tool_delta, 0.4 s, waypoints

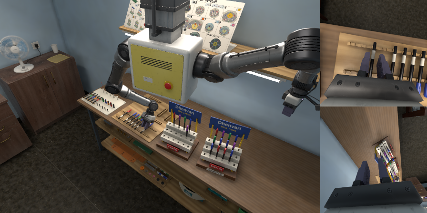R 602 638 740, 0 100 0, -74 0 -67, 24. L -126 1112 1127, -37 82 -44, -76 0 65, 21. Base. Camera 1171, -1 63 78, 100 1 0

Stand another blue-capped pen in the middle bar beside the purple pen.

R500500500 L486499518
